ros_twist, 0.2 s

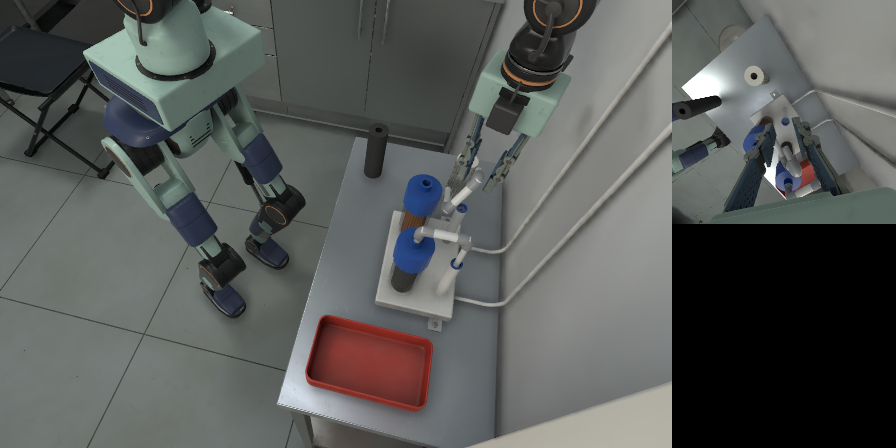R 623 97 209, 0 -1 -100, 100 7 0, 32. Base. Camera 691 -380 709, -31 44 -84, 79 61 2

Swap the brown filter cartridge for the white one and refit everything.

twist: {linear: {x: 0.001, y: -0.003, z: 0.000}, angular: {x: 0.00, y: 0.00, z: 0.00}}
gripper: {position: 0.071}
cmd_vel: {linear: {x: 0.000, y: 0.000}, angular: {z: 0.00}}
